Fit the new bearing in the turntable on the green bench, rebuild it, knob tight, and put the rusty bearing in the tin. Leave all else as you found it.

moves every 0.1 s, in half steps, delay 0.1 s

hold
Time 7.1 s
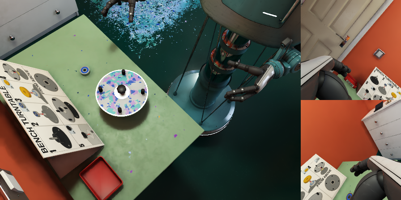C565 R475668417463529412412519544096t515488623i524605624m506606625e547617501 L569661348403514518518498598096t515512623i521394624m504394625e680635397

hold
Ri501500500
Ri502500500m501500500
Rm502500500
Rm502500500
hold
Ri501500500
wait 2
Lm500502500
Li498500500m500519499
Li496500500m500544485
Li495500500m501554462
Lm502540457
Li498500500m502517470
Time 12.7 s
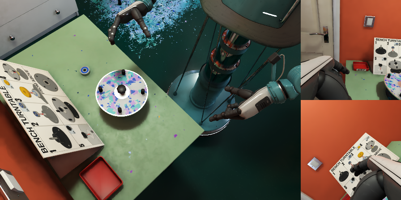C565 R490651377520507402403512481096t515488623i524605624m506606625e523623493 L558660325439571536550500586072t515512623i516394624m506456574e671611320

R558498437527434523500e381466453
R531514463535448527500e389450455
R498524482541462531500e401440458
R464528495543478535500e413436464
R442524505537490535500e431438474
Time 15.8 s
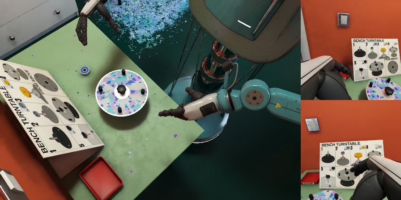C565 R464657384530571436409500458096t515488623i524605624m506606625e489599491 L524660326450571550571500570072t515512623i516394624m506456574e632611292

R500514500e504520501 L500514500e511534516
R500528500e509540502 L500528500e516562525
R500544500e511556501 L500542500e517578528
R500554500e512564499 L500554500e513582531
R500554500e512562499 L500556500e511578530
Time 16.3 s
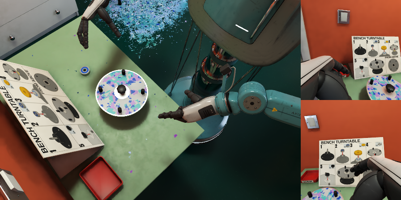C565 R464663384530571436409500458096t515488623i524605624m506606625e490607491 L524665326450571550571500570072t515512623i516394624m506456574e634623296

R500546500e508554500 L500548500e509568522
R500544500e506552500 L500544500e506564519
R500544500e506552500 L500542500e506564519
R499542498e504550501 L498542501e506564519
R500542500e506550500 L498540501e504564522
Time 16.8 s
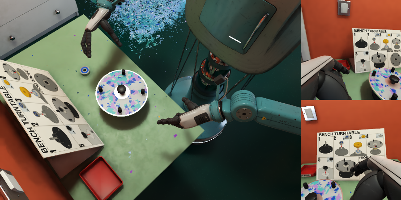C565 R464676384530571436409500458096t515488623i524605624m506606625e493622491 L524679325450571550571500570072t515512623i516394624m506456574e637641302

R500538500e509552502 L500538500e505564525
R500528500e507548502 L501530502e505562524
R500514500e507534502 L500516500e505548524
Re507516502 Le503524518
hold
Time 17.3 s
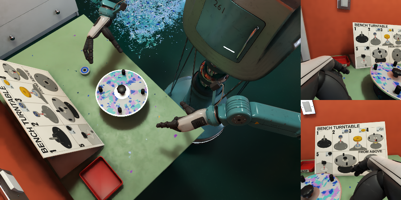C565 R464684384530571436409500458096t515488623i524605624m506606625e495634492 L524687326450571550571500570072t515512623i516394624m506456574e638657308

hold
hold
hold
E512502
E538507
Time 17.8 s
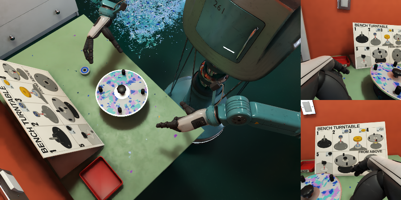C565 R464684384530571436409500458096t515488623i524605624m506606625e495634492 L524687326450571550571500570072t515512623i516394624m506456574e638657309

L500500500 E572513
E602518
E620521
E621521
E606518
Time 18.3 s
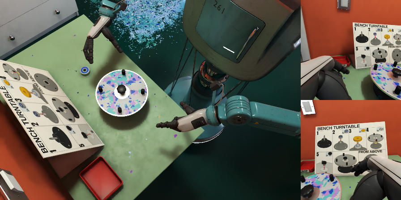C565 R464684384530571436409500458096t515488623i524605624m506606625e495634492 L524687326450571550571500570072t515512623i516394624m506456574e638657309

E574513
hold
hold
hold
hold
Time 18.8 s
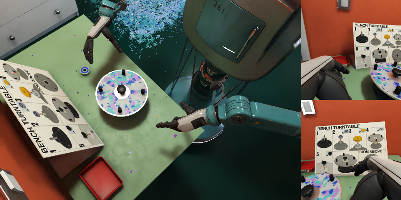C565 R464684384530571436409500458096t515488623i524605624m506606625e495634492 L524687326450571550571500570072t515512623i516394624m506456574e638657309

hold
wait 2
R509502484512510499500t500505501i500491501m500494500 Lt500495501i500505501
R518504467524520497500t500511501i500486501m500489500 Lt500489501i500511501
R526504448536532497500t500512501i500486500m500488500e507588420 Lt500488501i500512501
R532506437546540495500t500513500i500489500m500488500e477578383 Lt500487500i500513500
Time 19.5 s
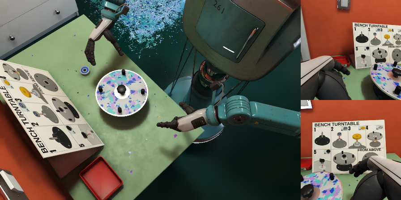C565 R465685381526576440407504464090t515493624i524596626m506600625e498642488 L524687326450571550571500570063t515507624i516401625m506456574e638657309

R531504430550546495500t500512500i500488500m500488500e458566343 Lt500488500i500513500
R533506427552548496500t500512500i500494500m500488500e466558311 Lt500487500i500513500
R530504437547540498500t500505500i500495500m500495500e488542321 Lt500487500i500513500
R523502458533526497500t500504500i500497500m500495500e501520376 Lt500489500i500512500
R514502478520514497500t500501500i500499500m500499500 Lt500491500i500505500
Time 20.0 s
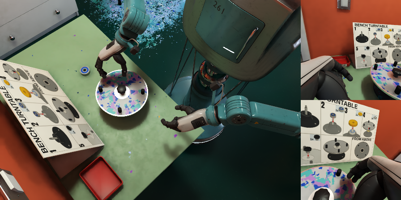C565 R473687364511594469401514507056t515511624i524582625m506583625e492659448 L524687325450571550571500570033t515487624i516422625m506456574e638658309

R508504486514510499500t501513499i499494500m500493499 Lt500492500i500504500
R509504484513510498500t500502500i500499500m500498500 Lt500499500i500504500
R508502481513510498500t500510499i500495499m500494499e496494457 Lt501486497i502519496m500500498
R510502482512510499500t499496500i500502500m500501500e483482459 Lt500498500i499502500m500501500
R519496465507504499500e442446455 Lt501487497i501509497m500500499
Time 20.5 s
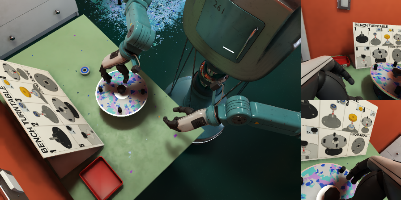C565 R476688359510598482403514520044t515518624i524577625m506578625e493660432 L524687326450571550571500570015t515475624i516434625m506456574e638658309

R517500468508504498500e398394454 Lt499505501i498492502m500500501
R499506493517516498500e409390453
R496508498522522498500e460428444
R504504488517516498500e493464446 Li500497500
R506500489508508498500e500484470
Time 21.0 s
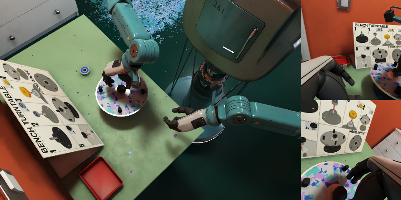C565 R478688355509599493406511533049t515515624i523579625m506579625e477640419 L524687326450571550571500570015t515475624i515432626m506457574e638657309

R502500496
R500500500
hold
R502508501
R503520504e495494502
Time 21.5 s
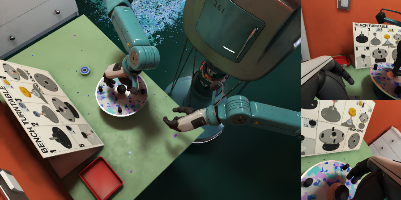C565 R479688353510599496407510536049t515515624i523579625m506579625e477638415 L524687326450571550571500570017t515476624i515431625m506457574e638657309

R503530506t500505500i500495500m500496500e495492502
R501530503
R502522501t500505500i500495500m500496500
R500510500t501503500i500498500m500499500
Rt501513498i500494499m500494499
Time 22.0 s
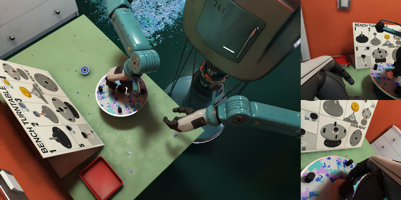C565 R479695354510599496407510536040t515519624i523574625m506575625e477638416 L524687326450571550571500570017t515476624i515431625m506457574e638657309

Rt500502500i500498500m500499500
Rt501509498i500494499m500495499
Rt502521494i499490497m500491497
Rt502525493i499488497m500489497 L500500500
Rt502525492i499488497m500491497
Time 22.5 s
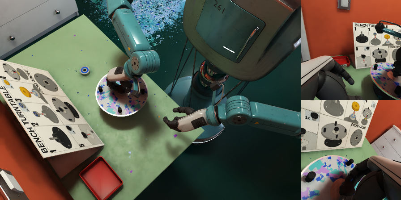C565 R480695354510599496407511536028t515526623i524569625m506569624e477638416 L524687326450571550571500570017t515476624i515431625m506457574e638657309

Rt503528489i498486496m499490496
Rt504532487i498485495m499488495
hold
Rt504534486i497481494m500484495
hold
R497500501500480500500m500485495
R498500499500446500500
R498500499500422500500
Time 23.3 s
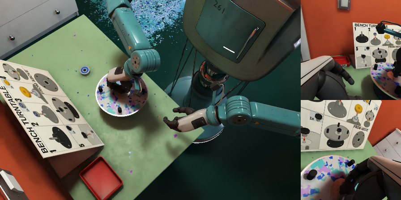C565 R480695354510599497404510526026t517527624i523568625m506567624e477638417 L524687326450571550571500570017t515476624i515431625m506457574e638657309

R497500496500414500500e465466547
R498500495498412499500t496535485m500489495
R500500496498410499500
R501500494498402499500e473460554
R502500496500388500500
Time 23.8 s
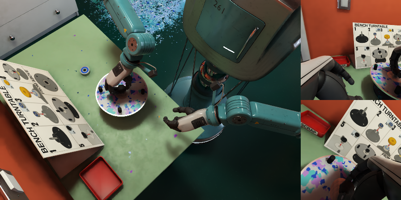C565 R479695354509599505413510451025t518527624i522568625m505566624e469631429 L524687326450571550571500570017t515476624i515431625m506457574e638657309

R501500498501384498500
R501500498499390497500t499534485m501486494e481450531
R503500499499398497500e481438506
R502500501498410499500
R500500500500422500500
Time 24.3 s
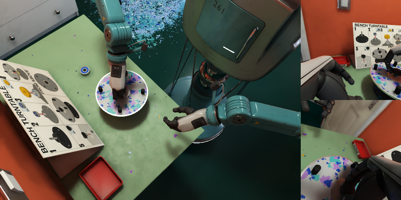C565 R480695354501599511492511401026t514527623i523568625m506568624e463617438 L524687326450571550571500570017t515476624i515431625m506457574e638657309

R500500500500428500500
R498500499500428500500
R498500499500426500500
R501500498500426500500e509534480
R500500500500416500500e513546471
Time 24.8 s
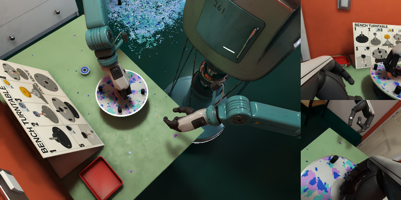C565 R479695354494599508555510417026t514527623i523568625m506568624e462612433 L524687326450571550571500570017t515476624i515431625m506457574e638657309

R500500500502398501500
R500500500502384501500t503534486m499484494
R502500501502378501500
R502500501502376501500e531502405
R502500501502376501500
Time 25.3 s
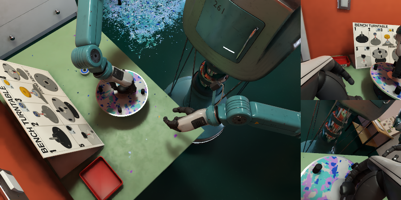C565 R479695354490599499599510499026t514527623i523568625m505568624e467620418 L524687326450571550571500570017t515476624i515431625m506457574e638658309

R502500501502376501500
R499500502501376503500e533488434
R499500502501376503500
R499500502501378503500e518480462
R499500502502400501500t502520494i499490498m501491497
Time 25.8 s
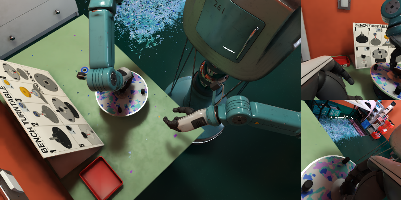C565 R479695354496599490544511589026t514527624i523568625m505567624e475618400 L524687325450571550571500570017t515476624i515431625m506457574e638657309

R499500502502446501500t500502500i500499500m500499500
R502500501501482503500t500499500i500501500m500501500
Rt499499500i500502500m499502500
R500500500t499499499i500502500m500502500
Rt499499499i500503500m500503500
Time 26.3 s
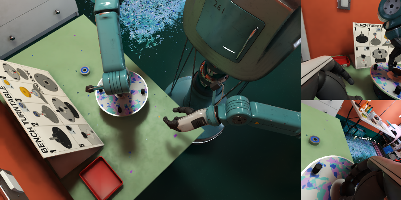C565 R479695354499599490510510599031t514524624i523570625m505570624e477616397 L524687326450571550571500570017t515476624i515431625m506457574e638657309

Rt500493499i500506500m500507500
Rt501494500m501505500
Rt501496501i500502500m501502501
Rm501500501
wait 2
R500500500500550500500
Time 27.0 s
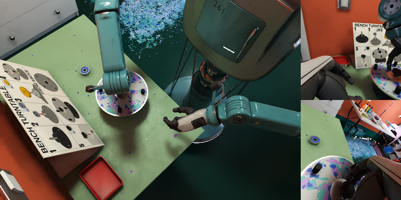C565 R479695354499599490510510599042t515518624i523575625m506575625e477616397 L524687326450571550571500570017t515476624i515431625m506457574e638657309

R502500501497600501500e488514523
R501500503497620501500
R500500500497620501500
R501500498499620502500e470506559
R501500498499620502500
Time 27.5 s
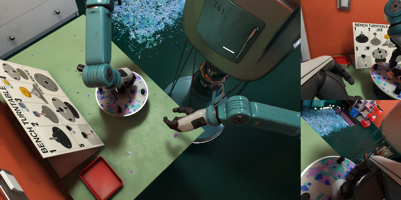C565 R479695354490599492578512562042t515518624i523575625m506575625e473619404 L524687326450571550571500570017t515476624i515431625m506457574e638658309

R499500497499622502500
R501500498499622502500e471496582
R501500498499620502500
R499500497499618502500
R501502498500606500500e486480556
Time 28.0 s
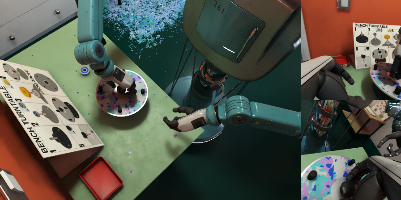C565 R479695354487599507590515458042t515518624i523575625m506575625e465618424 L524687326450571550571500570017t515476624i515431625m506457574e638657309

R499498497500592500500
R499498497499584502500
R500500500500582500500e497500526
R500500500500582500500
R500500500503586499500
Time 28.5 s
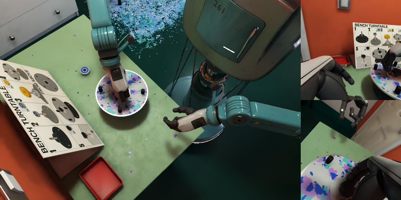C565 R479695354496599516527516405042t515518624i523575625m506575625e463615434 L524687326450571550571500570017t515476624i515431625m506457574e638657309

R498500499503594499500
R496500498502604501500
R496500500500612500500
R497500501500618500500e516538466
R499502502503620499500
